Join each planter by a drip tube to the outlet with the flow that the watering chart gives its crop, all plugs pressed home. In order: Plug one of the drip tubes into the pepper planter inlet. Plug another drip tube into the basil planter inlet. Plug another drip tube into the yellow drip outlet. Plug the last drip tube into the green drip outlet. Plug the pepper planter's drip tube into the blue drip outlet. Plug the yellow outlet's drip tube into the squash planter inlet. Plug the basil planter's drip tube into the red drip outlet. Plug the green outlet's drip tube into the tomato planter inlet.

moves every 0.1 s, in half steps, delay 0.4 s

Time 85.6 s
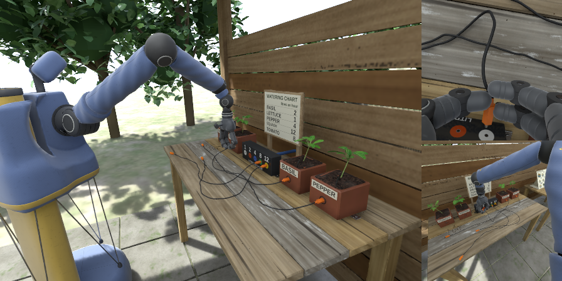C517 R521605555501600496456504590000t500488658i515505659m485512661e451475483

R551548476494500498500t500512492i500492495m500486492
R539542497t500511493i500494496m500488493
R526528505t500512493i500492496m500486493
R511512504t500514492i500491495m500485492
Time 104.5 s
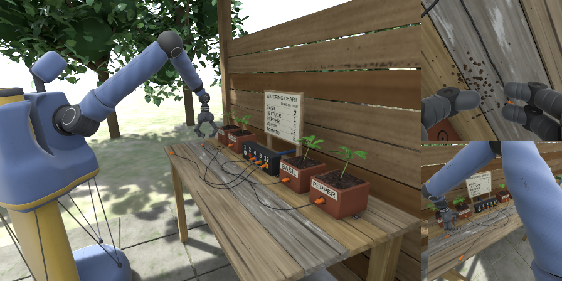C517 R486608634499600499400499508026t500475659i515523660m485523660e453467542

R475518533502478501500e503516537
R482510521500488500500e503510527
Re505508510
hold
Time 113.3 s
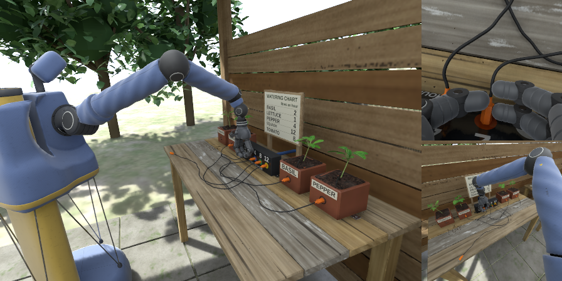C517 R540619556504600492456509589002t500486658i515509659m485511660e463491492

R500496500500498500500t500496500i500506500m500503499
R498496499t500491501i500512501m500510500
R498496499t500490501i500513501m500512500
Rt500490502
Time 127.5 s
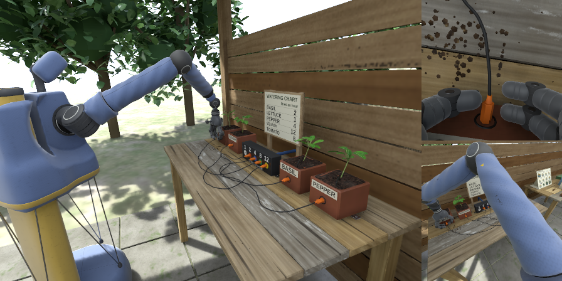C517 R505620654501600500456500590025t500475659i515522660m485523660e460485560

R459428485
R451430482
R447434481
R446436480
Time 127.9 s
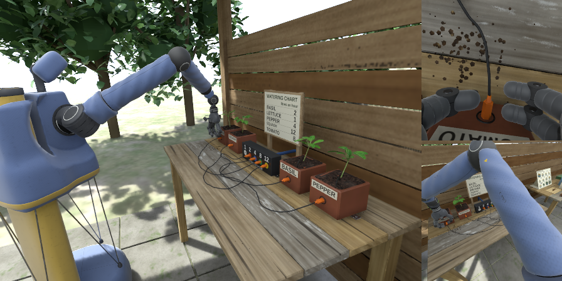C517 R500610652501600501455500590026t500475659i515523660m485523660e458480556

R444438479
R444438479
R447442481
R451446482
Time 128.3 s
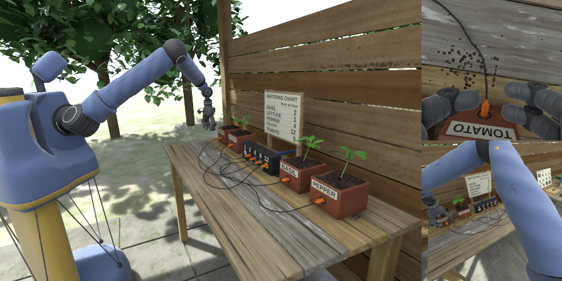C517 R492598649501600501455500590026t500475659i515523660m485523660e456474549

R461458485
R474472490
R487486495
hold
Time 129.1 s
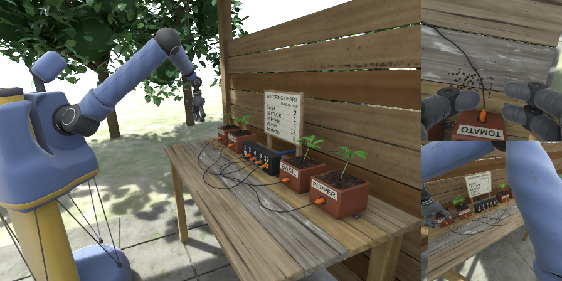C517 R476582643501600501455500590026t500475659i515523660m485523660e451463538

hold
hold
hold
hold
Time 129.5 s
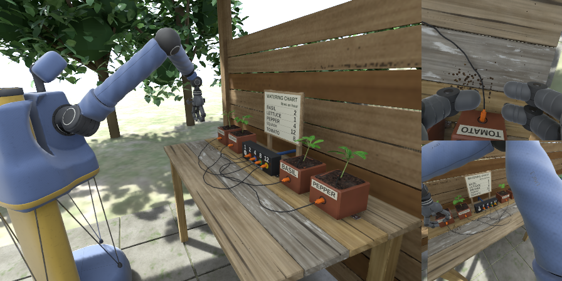C517 R476582643501600501455500590026t500475659i515523660m485523660e451463538

hold
hold
hold
hold
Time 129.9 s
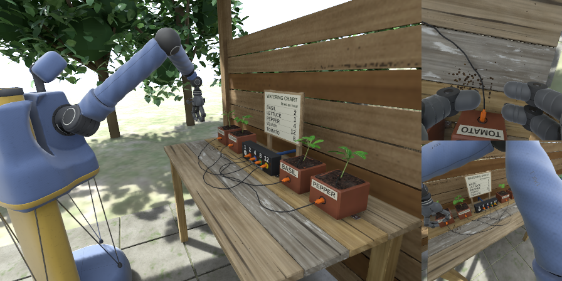C517 R476582643501600501455500590026t500475659i515523660m485523660e451463538

done
